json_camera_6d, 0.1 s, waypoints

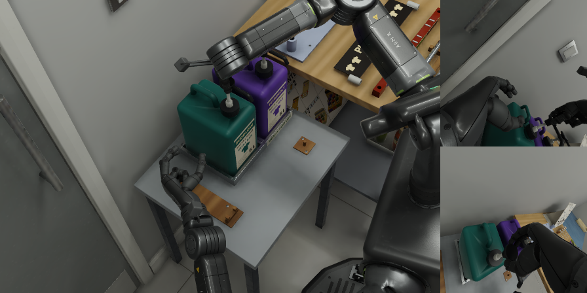R 16 -164 1348, 10 55 83, -5 -83 55, 34, tips 15 21 124, 24 69 125, 7 71 125, -10 42 58, -22 41 53. L -76 21 1276, 29 -81 51, 95 20 -23, 50, tips 15 -14 124, 24 -79 126, 6 -80 126, -10 -40 66, -21 -39 60. Base. Camera 1397, -8 -55 -83
{"right": {"position": [0.016, -0.164, 1.348], "rotation": [-0.993, 0.099, 0.059, -0.049, -0.831, 0.555], "gripper": 0.034, "thumb": [0.015, 0.021, 0.124], "index": [0.024, 0.069, 0.125], "middle": [0.007, 0.071, 0.125], "ring": [-0.010, 0.042, 0.058], "little": [-0.022, 0.041, 0.053]}, "left": {"position": [-0.076, 0.021, 1.276], "rotation": [-0.086, -0.550, -0.831, 0.952, 0.201, -0.231], "gripper": 0.050, "thumb": [0.015, -0.014, 0.124], "index": [0.024, -0.079, 0.126], "middle": [0.006, -0.080, 0.126], "ring": [-0.010, -0.040, 0.066], "little": [-0.021, -0.039, 0.060]}, "base": [0.000, 0.000, 0.000]}

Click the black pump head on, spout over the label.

{"right": {"position": [0.016, -0.163, 1.349], "rotation": [-0.993, 0.099, 0.059, -0.050, -0.831, 0.554], "gripper": 0.019, "thumb": [0.016, 0.029, 0.123], "index": [0.023, 0.065, 0.124], "middle": [0.007, 0.067, 0.124], "ring": [-0.010, 0.042, 0.059], "little": [-0.021, 0.041, 0.053]}, "left": {"position": [-0.075, 0.021, 1.276], "rotation": [-0.086, -0.550, -0.830, 0.952, 0.201, -0.231], "gripper": 0.050, "thumb": [0.015, -0.014, 0.124], "index": [0.024, -0.079, 0.126], "middle": [0.006, -0.079, 0.125], "ring": [-0.010, -0.040, 0.066], "little": [-0.021, -0.039, 0.060]}, "base": [0.000, 0.001, 0.000]}
